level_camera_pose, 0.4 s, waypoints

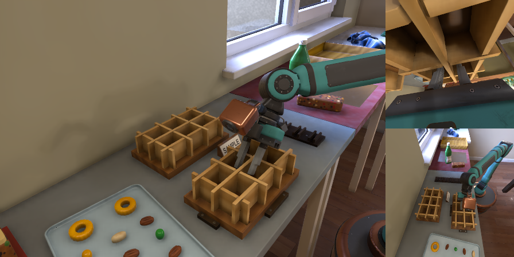R 118 455 581, -40 80 -44, 74 0 -67, 30. Camera 1488, -2 50 87, 100 4 0
R529614395460580456574500433030

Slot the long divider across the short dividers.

R536595399460580456574500433030
